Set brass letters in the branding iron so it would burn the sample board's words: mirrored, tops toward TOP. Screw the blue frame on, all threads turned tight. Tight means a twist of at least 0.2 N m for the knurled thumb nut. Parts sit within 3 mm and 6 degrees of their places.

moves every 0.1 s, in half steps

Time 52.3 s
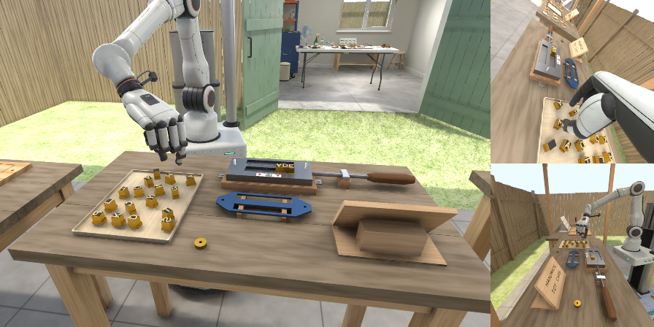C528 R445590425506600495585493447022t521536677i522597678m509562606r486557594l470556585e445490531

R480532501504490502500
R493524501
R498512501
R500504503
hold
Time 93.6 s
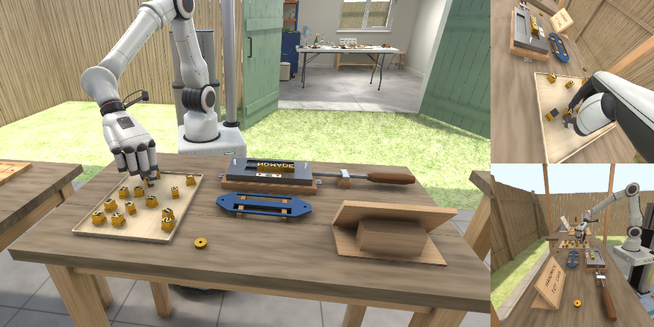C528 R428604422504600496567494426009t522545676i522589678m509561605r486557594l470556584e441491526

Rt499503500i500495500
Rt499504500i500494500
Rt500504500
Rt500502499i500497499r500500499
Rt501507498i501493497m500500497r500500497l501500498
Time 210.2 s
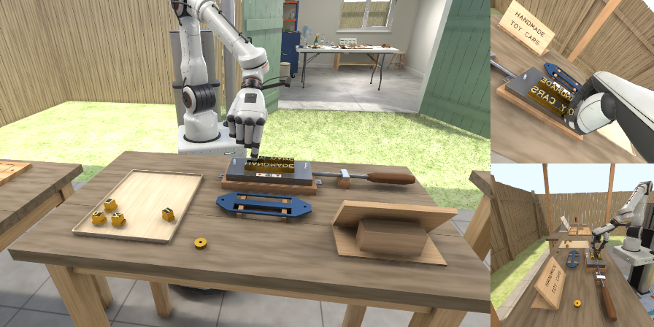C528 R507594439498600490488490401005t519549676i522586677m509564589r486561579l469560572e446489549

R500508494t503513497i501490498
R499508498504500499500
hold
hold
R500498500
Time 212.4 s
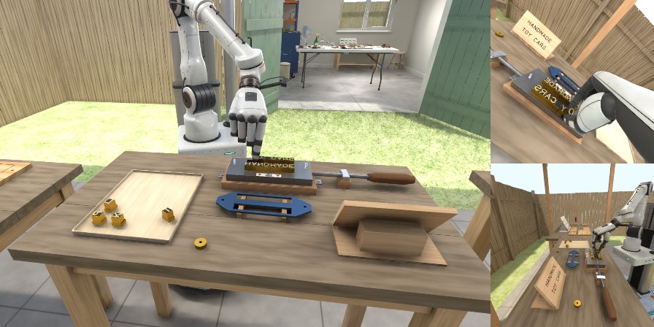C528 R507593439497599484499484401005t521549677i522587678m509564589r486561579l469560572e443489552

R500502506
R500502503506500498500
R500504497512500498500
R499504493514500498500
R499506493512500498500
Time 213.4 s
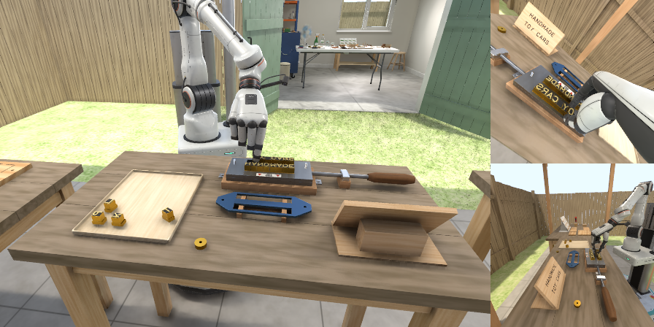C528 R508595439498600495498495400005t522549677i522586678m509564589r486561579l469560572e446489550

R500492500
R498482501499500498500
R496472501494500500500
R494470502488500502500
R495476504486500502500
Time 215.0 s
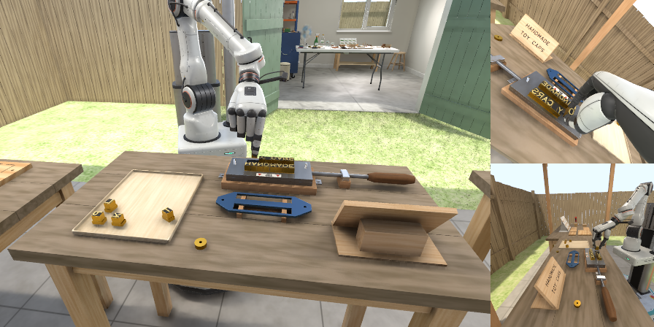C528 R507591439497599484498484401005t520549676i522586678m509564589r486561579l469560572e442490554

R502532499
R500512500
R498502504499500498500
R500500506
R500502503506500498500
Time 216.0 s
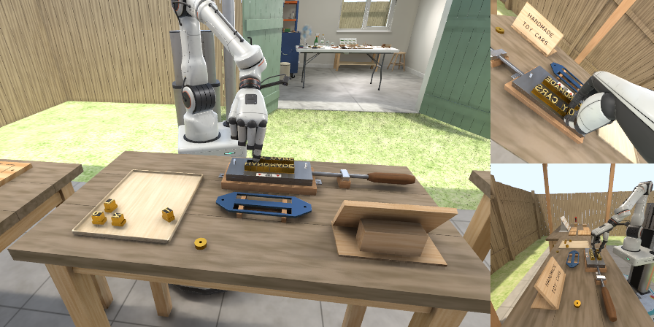C528 R508594439499600494497494400005t520548676i522586677m509564589r486561579l469560572e446489550

hold
R498502501499512496500
R498498501499522493500
R498500501500516494500
hold
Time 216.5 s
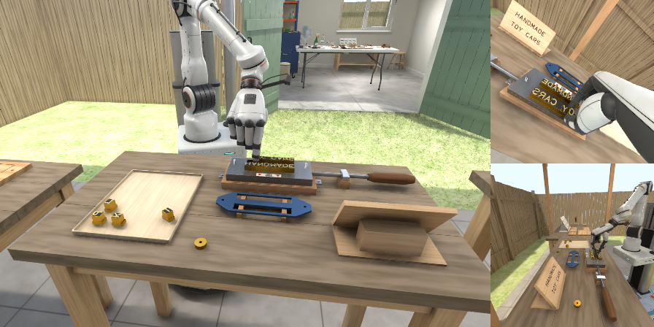C528 R508594439502600493487494401005t520549676i522586678m509564589r486561579l469560572e446489549

R500502500500502500500
R500504500
hold
hold
Rt501507499i501495499
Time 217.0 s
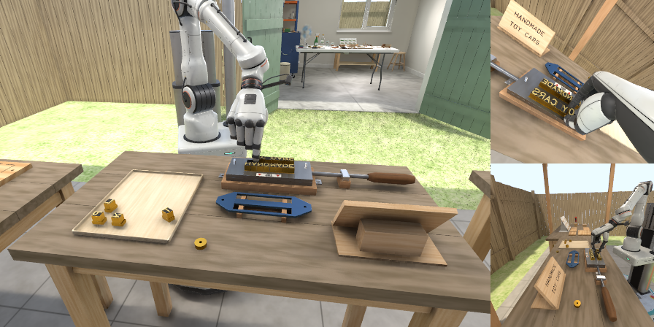C528 R508594439502600493486493401005t520548676i522586677m509564589r486561579l469560572e446489549

Rt499500500i500499500
Rt500499500i500501500
Rt500499500i499502500
Rt501499499i500503500
Rt501499499i500503500
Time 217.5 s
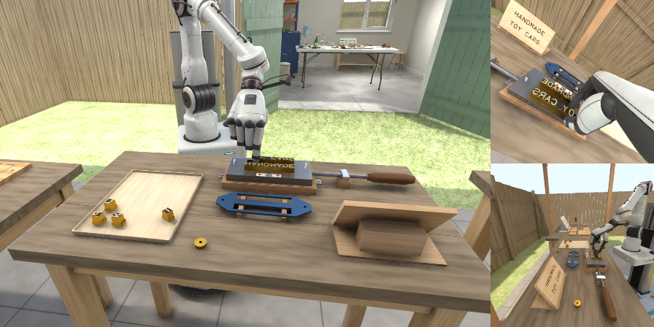C528 R508595439502600493486493401010t519545677i522589678m509564589r486561579l469560572e446489549

Ri500502500
hold
hold
Ri500499500
Ri500498500
Rr501500500l499500500
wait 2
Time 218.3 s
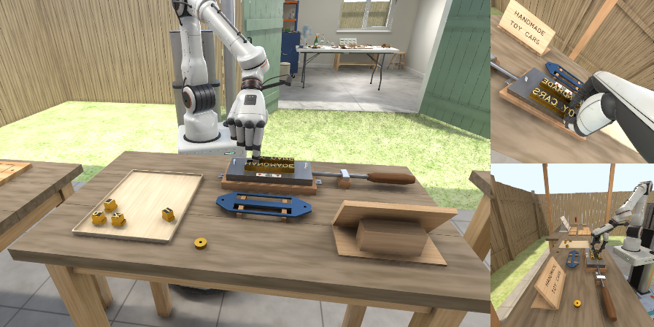C528 R508595439502600493486494401011t520544676i522589678m509564589r487561579l468560572e446489549

R497498505490502503500r499500500l501500500
R498496510477504506500l501500500
R499496514471506509500t500501501
R501496510472506507500t499501501
R501498504483502504500
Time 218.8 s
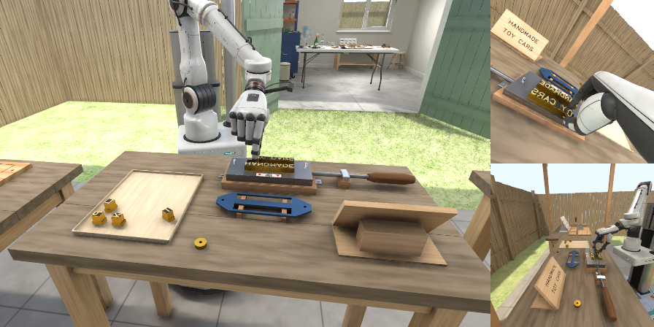C528 R508594440495596473483472405011t520544677i522588678m509564589r486561579l468560572e444489549

hold
Rt500501499
R498500501t502503499i500499500m499497517r500496514l502496513
Ri500496500
Rt502501500
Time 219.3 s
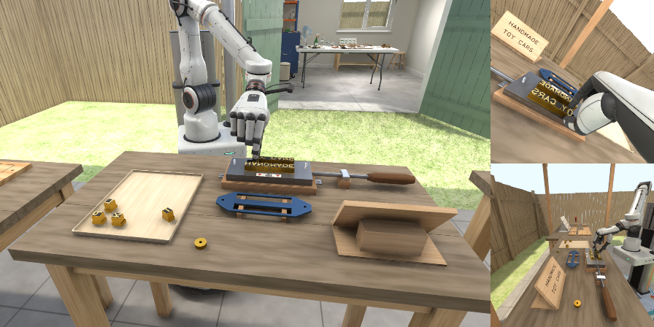C528 R508594440495596472484472406007t521546677i522587678m509561604r486557592l470556583e444489549

Ri500496500m500501504r500500504
Rt501502500i500499500
Rt501508498i501496498m500500498r500500498l500500498
Rt501513496i501491497m500499495r500500496l501500496
Rt501514496i502489497r500500496
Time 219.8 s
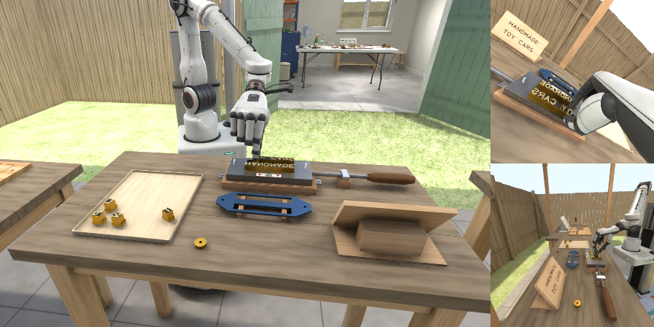C528 R508594440495596472484472405005t521547676i522585678m509561602r486557591l470556582e444489549

Ri501489497m500500495r500500496l501501496
Rt501511497m500500495r500500496l501501496
Rr500500496
Rm500500496r500501496l500501497
Rm500500496r500501496l500501497
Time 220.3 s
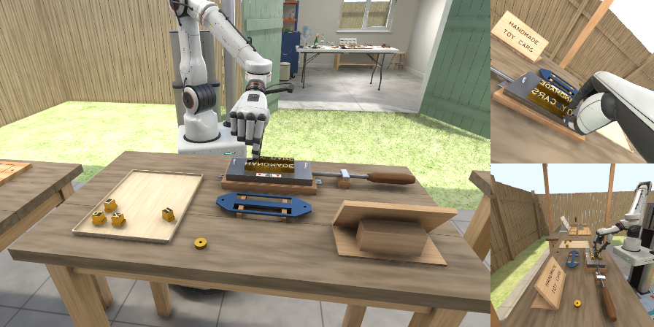C528 R508594440495596472484472405005t521547676i522585678m509562596r486557585l470557577e444489549

R497498500
R498494501497500500500m500500496r500501496l500501497
R497490503
R496486501506502500500m500501497r499502498l500501498
R495482497516502497500
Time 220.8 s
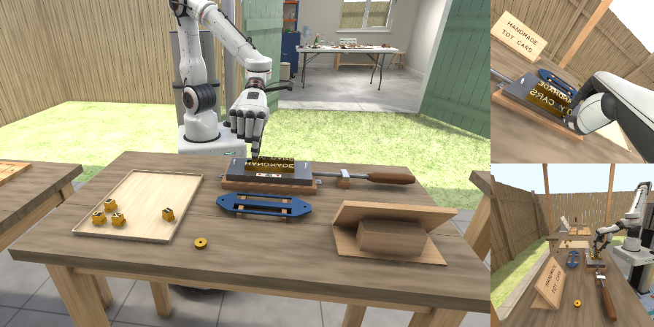C528 R507592440495597474483474405005t521547676i522585678m509562591r486559581l469559573e443489550

R494476490525500495500m500502498r499502499l500501499
R491474486527500495500
R495480491517500499500
R497492497
R498498501500500500500
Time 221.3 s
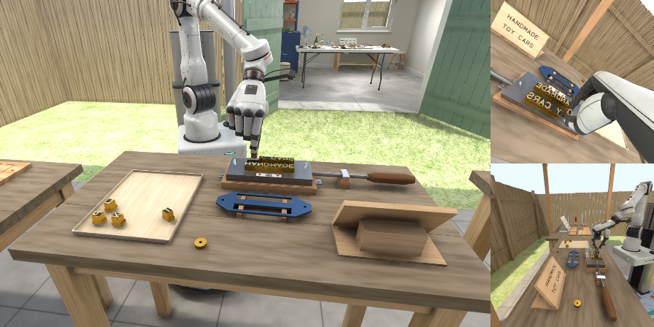C528 R507588439497599489482489402006t521547676i522585678m509564590r486560580l469560573e444489550

hold
hold
hold
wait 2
R489498491504498499500
R480496480507498499500
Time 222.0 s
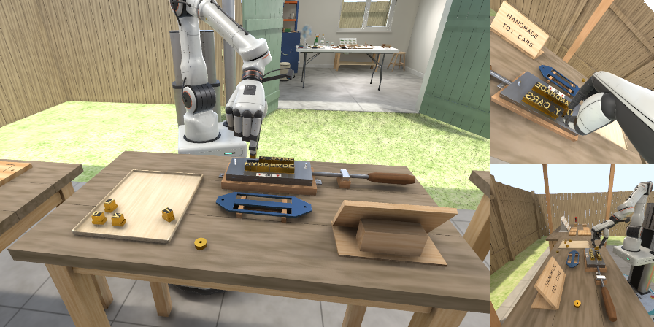C528 R505588438498600491483491402006t521547676i522585678m509564590r486560580l469560573e444489550

R471492469510500497500
R465490464513500497500
R462490461513498497500
R461492460513498497500
R465498464512500498500
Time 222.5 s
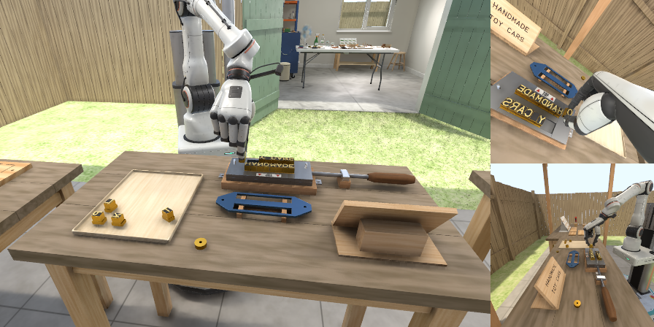C528 R496587428500600504484504401006t521547676i522585678m509564590r486560580l469560573e449489547

R471504469510500499500
R483512483506500500500
R492518494t500511497m500500499r500501499
R498520501
R498516501
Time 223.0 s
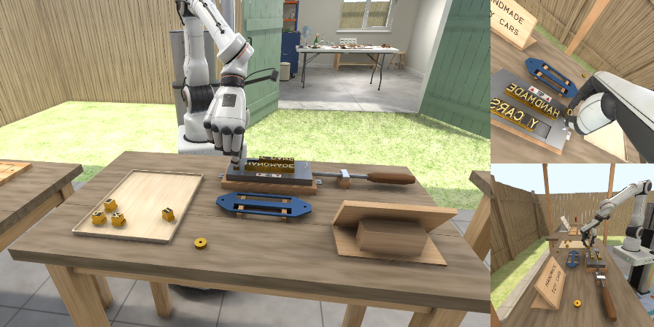C528 R493591425500600508484508402006t520547676i522585678m509564589r486561579l469560572e451489542

R498508501
hold
hold
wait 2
Rt500506498i501494498
Rt501500500i500499500
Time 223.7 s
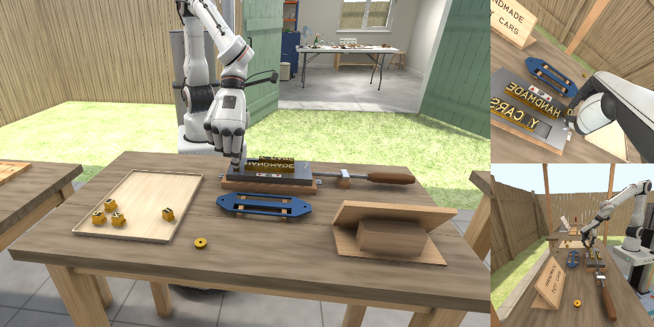C528 R493592425500600508484508402006t520547676i522585678m509564589r486561579l469560572e451489541

Rt500499500i500501500
Rt500499500i500502500
Rt500498500i500502500
Rt500497500i500503500
Rt500497500i499503500
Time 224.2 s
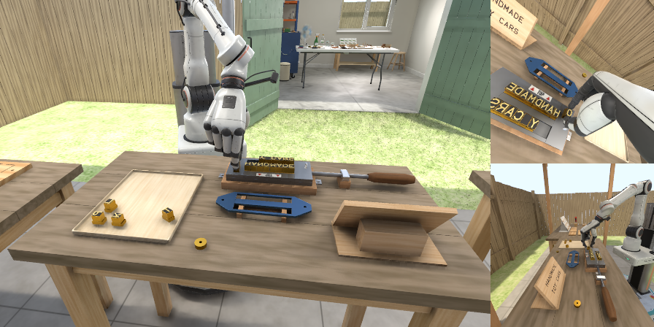C528 R493592425500600508484508402011t520544676i522588678m509564589r486561579l469560572e451489541

Ri499503500m500498507r500500504l501497504
Rt501499500m500499506r500498505l500498504
Rm500499511r500497510l501497508
R498494501m499500507r500499506l501499504
R498486501m499500504r500500505l501500502
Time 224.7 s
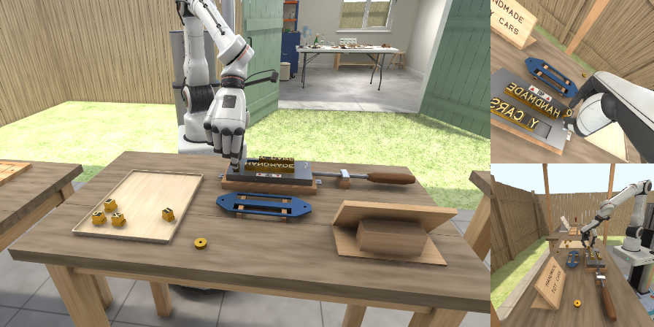C528 R493591425500600508484508402013t521543676i521591678m509562600r486558589l469556580e451489542

R498470501497498500500t500494500i500505500m499500503r500500503l500500502
R500454503493498501500m500500503
R498454504486498502500r500500503
R498478507480496501500m500500503r500499502l501500502
R498498507483496501500m500500503r500499502l501500502
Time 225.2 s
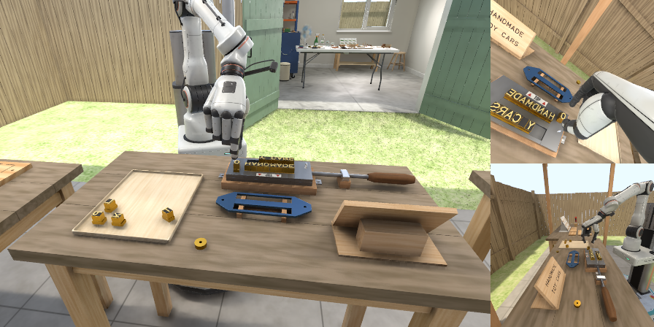C528 R493583425499600496486496401021t521537676i522596678m509562604r486558593l469556582e448489549

R498510504l501500502
R498510501l500500502
R498506501
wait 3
Rl501499500
hold
hold
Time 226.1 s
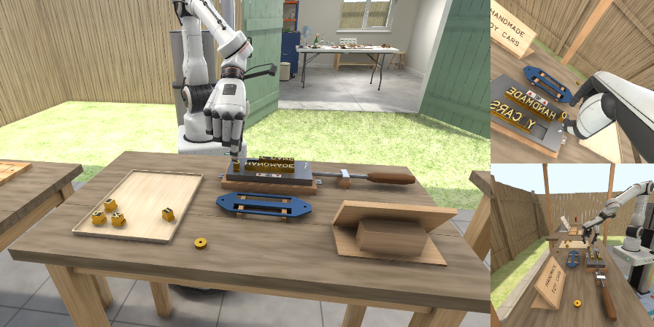C528 R493585426499600495487494401021t521537676i522597678m509562605r486557593l470555585e447489550

R498510501499500498500t501504501i500494500
R498520501
R498528501t500504500i500495500
R500530500t500504499i500495499
R500528500t500501500i499500500
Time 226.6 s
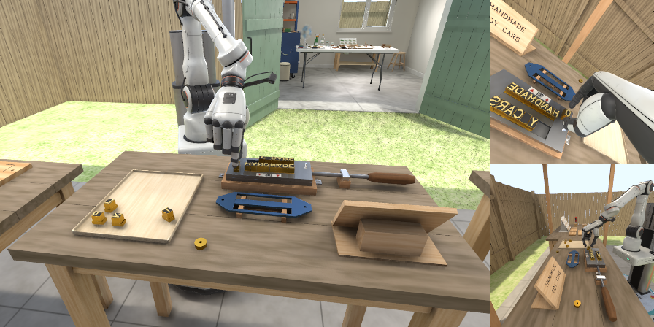C528 R493591426500600494487494401013t522542676i522590678m509562605r486557593l470555585e448489548

R500520500
R498510501
hold
hold
Rt500504500i501496500
Rt500506500i501494500
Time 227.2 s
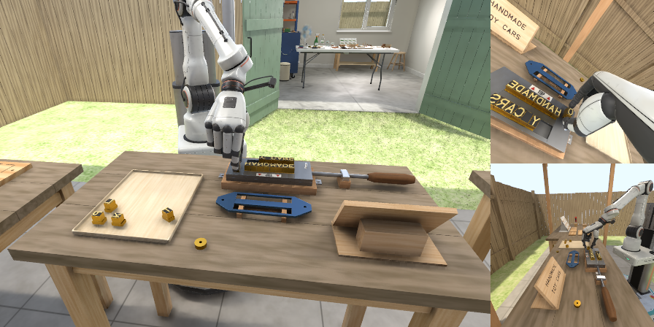C528 R493593426500600494487494401013t522542677i521591678m509562605r486557593l470555585e449489547

Rt500506500i501494500
Rt500506500i501494500
Rt500502499i500498499
Rt500506498i500494498m500500499r500500499l500500499
Rt501510496i501489496m500499495r500500496l500500496
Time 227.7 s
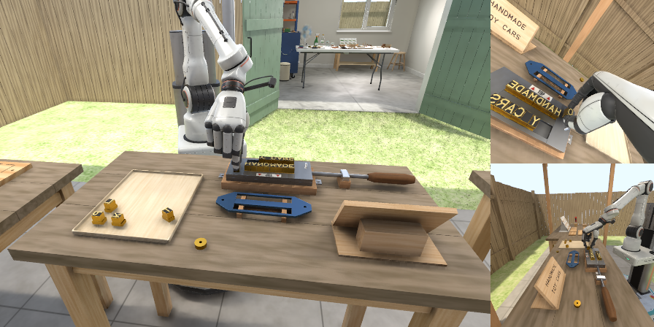C528 R493593426500600494487494401006t521546677i522585678m509562605r486557593l470555584e449489547

Rt501514496i502487496l501501496
R498496501m500500495r500500496l501501496
R498486501m500500495r500500496l501501496
R500472503r500500496
R508454509497500500500m500500496r500501496l500501497
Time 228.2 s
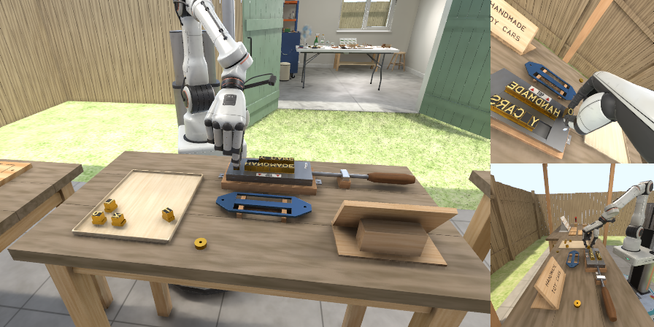C528 R493591426500600494487494401004t522548676i522585678m509562598r486557587l470556578e448489548

R520448520496500501500m500500496r500501496l500501497
R538466539491500502500
R553490554487500503500m500500496r499501496l500501497
R552510553487500503500m500500496l500501497
R541518539491500502500
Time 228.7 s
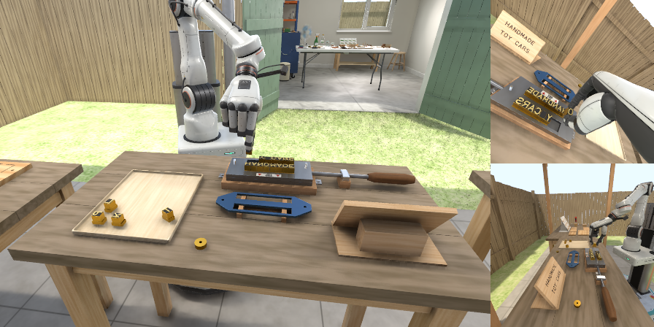C528 R504584436497599484487484402005t521548676i522585678m509562592r486558581l469558574e442490554

R521522522m500501497r500502498l500501499
R505520506
R498512501
Rm500501499r499502499
hold
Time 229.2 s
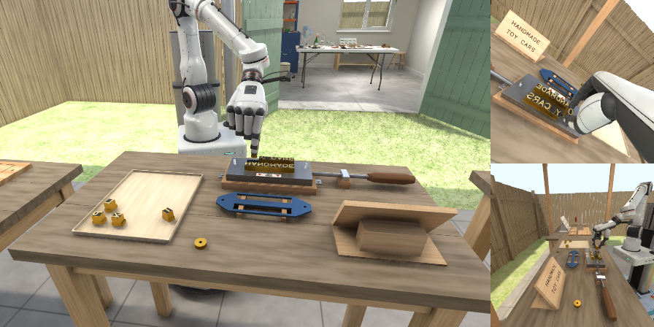C528 R507588438497598483487483402005t521548676i522585678m509563589r486560580l469559572e442489552

hold
hold
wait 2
R501516502502504499500
R504530502502508499500
R503528500
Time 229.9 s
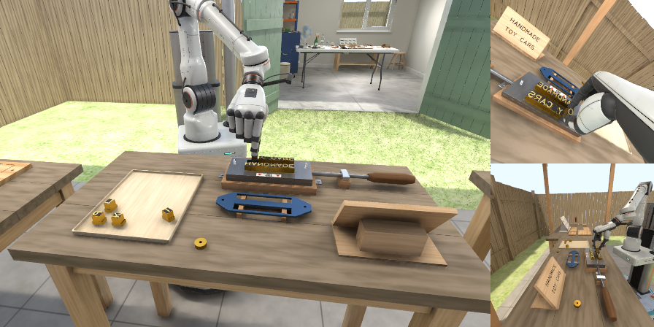C528 R507591439497599484484484403005t521548676i522585678m509564589r485561579l469559572e444489550

R500512500
R498502504
R498500507501500502500
R500502503507500499500
R500504497512500498500
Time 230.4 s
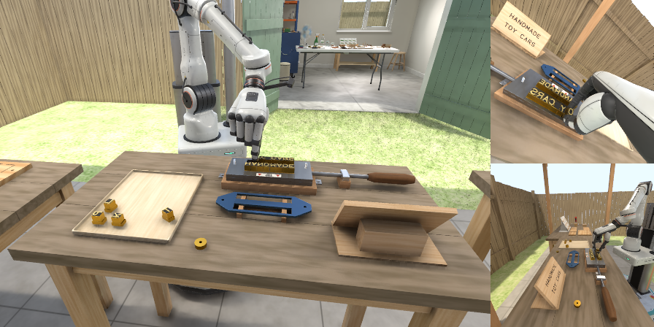C528 R507593439497599486483485402005t521548676i522585678m509564589r485561579l469559572e445489549

R500506494514500498500
R500508494513500497500
hold
R498498501503500500500
R498496501500500500500
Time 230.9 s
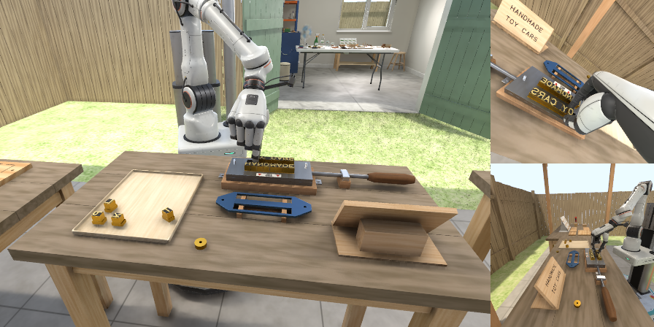C528 R508595439498600495483494402005t521548676i522585678m509564589r485561579l469559572e448489547

hold
hold
Rt501509497i501490497
Rt500503499i500497499
Rt500499500i500501500
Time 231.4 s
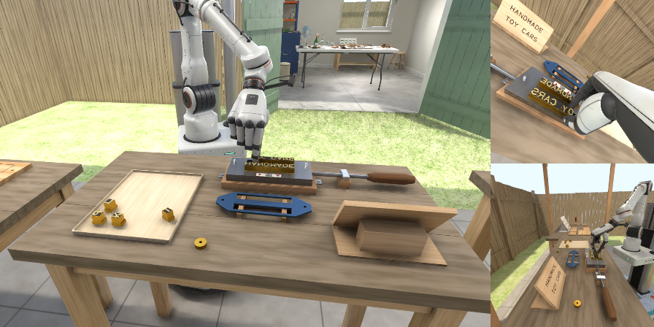C528 R508595438498600494483494402006t521547676i522586678m509564589r485561579l469559572e448489547

R498500501t500499500i500501500
Rt500498500i500502500
Rt500498500i500502500
Rt500497500i500503500
hold
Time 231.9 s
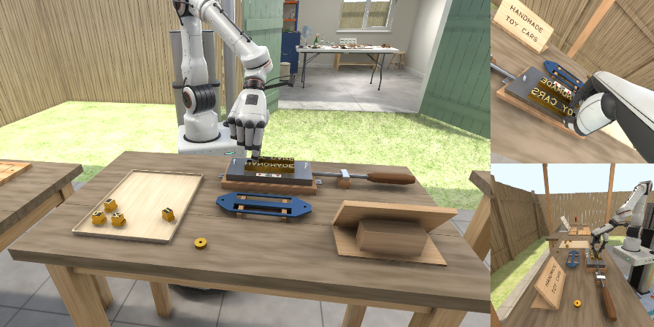C528 R508595439498600494483494402011t521544676i522589678m509564589r485561579l469559572e448489547

Rm500500503r500499502l500500503
Rm500498510r500497509l500499505
R497496500i499500500m500498507r500498506l502496506
R497484500m499499511r501496507l501497507
R496472498500504500500t500497500i499502499m499500507r501497505l500500504
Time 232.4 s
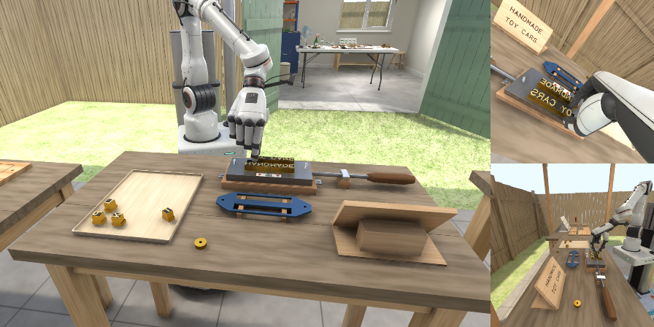C528 R508593438498600494483494402012t521543676i521591678m509562599r486557588l469556580e447489547

R480464483500520500500t501493500i500506499m499500507l500501504
R461466462500538500500r500500503l501500502
R441478442500556500500m500500502
R429492431501568502500t500498500r500501502l501499501
R423500424501574502500m500500501l500499502
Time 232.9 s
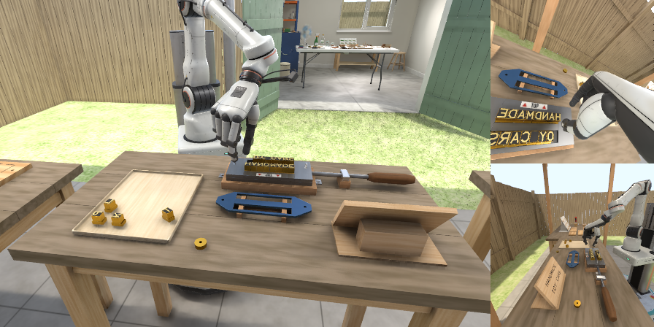C528 R494587425497600496441495420021t522536676i522597678m509562605r486556592l470556583e453489540

R421502425500576503500r499501502
R420502423500578503500
R420502423500576503500
R421504425500576503500
R421504425500576503500
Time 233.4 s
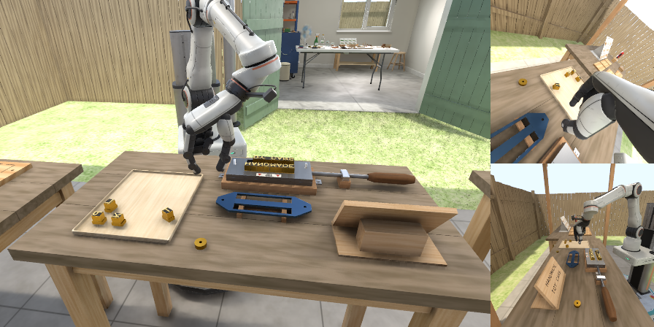C528 R473587405495600500403495478022t521536676i522597678m509562605r486557594l469555585e465496512

R424504428500572503500
R428502433498568501500
R433504439498562501500
R440508444500556503500
R450516453500546503500
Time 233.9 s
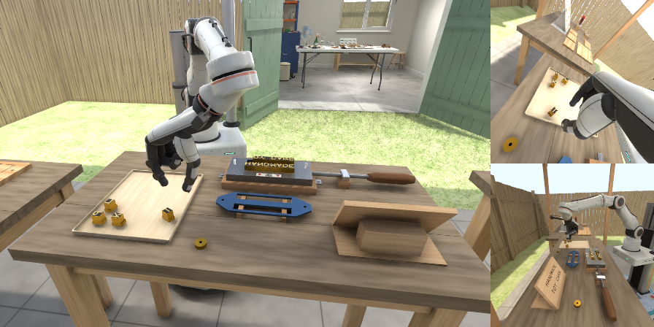C528 R456589388495600502407494536022t521536676i522597678m509562605r486557594l469555585e467515483

R463528466500534500500
R475532479500522500500
R488528492
R497518500
hold
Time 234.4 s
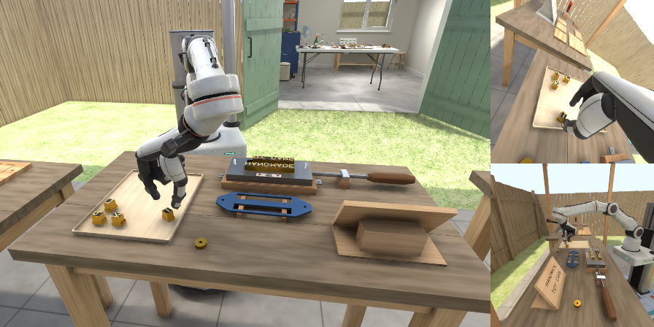C528 R452596384495600503412494548022t521536676i522597678m509562605r486557594l469555585e465527472

hold
R498498501
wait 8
R500498503
hold
hold
R500508503t500502500
R501520502497500500500t500505500i500497500
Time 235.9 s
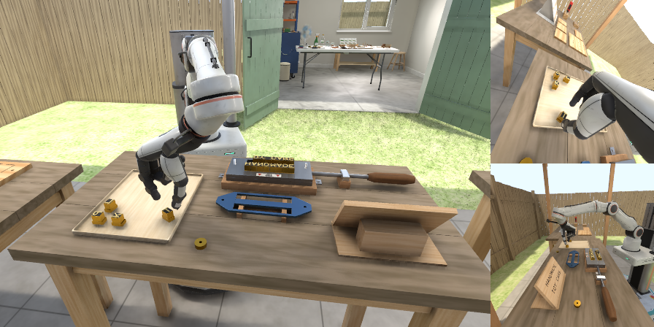C528 R452596384495600503412494548022t521536676i522597678m509562605r486557594l469555585e466526473

R500528500
R500530500
R500526503i500497500
R498518501t500501500i500499500r500500499l501500499
R498508501500500500500t500506499i500495499m500500497r500501497l501501497
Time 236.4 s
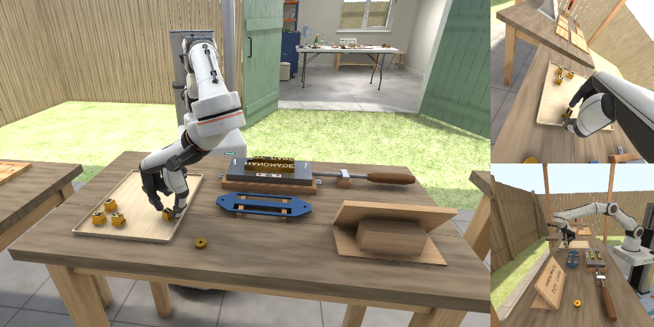C528 R452604384495600502412495548015t522541676i522593678m509562605r486557594l469555585e466527472

Rt499504500i499497500m500500501r500501500l501500500
Rm500500501r500500501
Rt500502501i500498501
Rt500503500i500496500
Rt500504500i500496500
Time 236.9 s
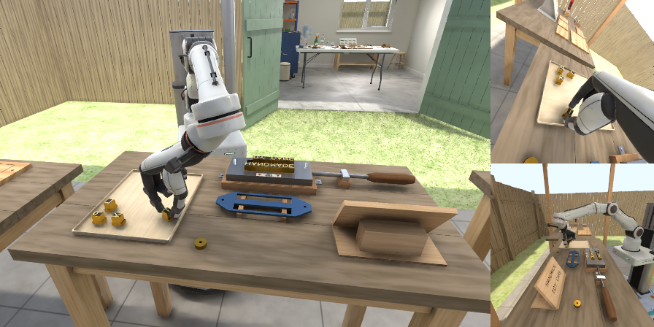C528 R452604384495600502412494548008t521546677i522590678m509562605r486557594l470555585e466527472

Rt500505500i500495500
Rt500501500i500499500
Rt501505498i501495498m500500498r500501498l500500498
Rt501509497i501490497m500499495r500500496l501500496
Rt502512496i502488496r500500496
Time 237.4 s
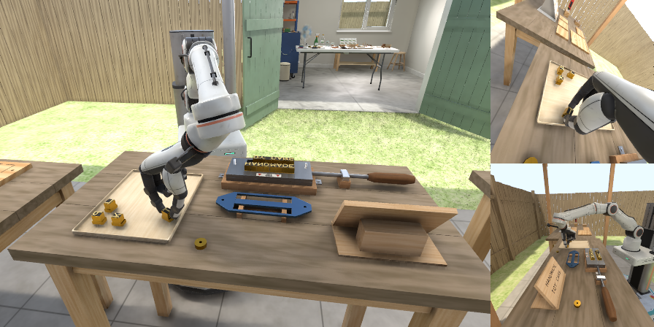C528 R452604384495600502412494548005t521548676i522587678m509562604r486557592l470555583e466527472

R500496503i501490497m500500495r500500496l501501496
R500484503t502512497i502490497m500500495r500500496l501501496
R500468503r500501496
R501446504500498500500m500500496r500501496l500501497
R506432510500492500500m500500496r500501496l500501497
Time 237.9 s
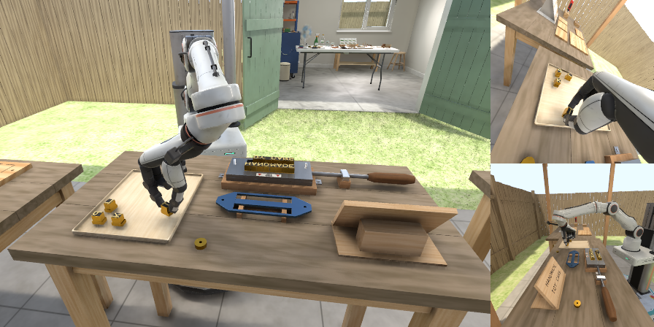C528 R452598384495600502412494547004t521549676i523586678m509561597r486557586l470557577e466526473

R522440526500474503500
R536462543500458503500m500500496r500501496l500501497
R545472554498450504500
R546478558498444504500m500501497r499502498l500501498
R553482563498438504500
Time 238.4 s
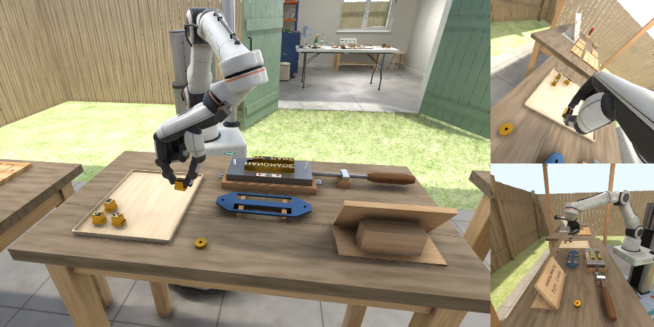C528 R462587395492600499401492511004t521549676i523586678m509562591r486559581l469558573e467506494

R557484567498432504500m500502498r499502499l500501499
R560482572497430505500
R560486575495428504500
R559492573497428503500
R556496573497428500500
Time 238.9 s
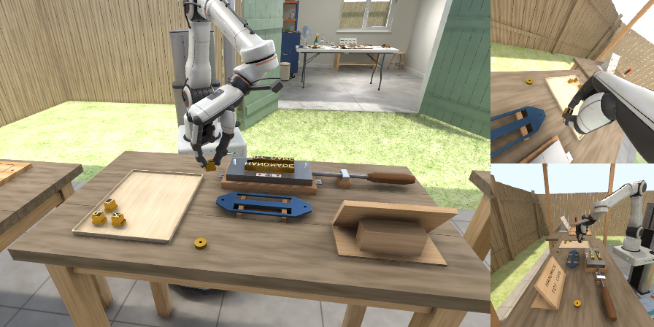C528 R478584413491599490416487447005t521549676i523586678m509564589r486560580l469559573e460491527

R556498573497428500500
R555498572496430498500
R555498569496430498500
R551498564496432498500
R546500558497438497500
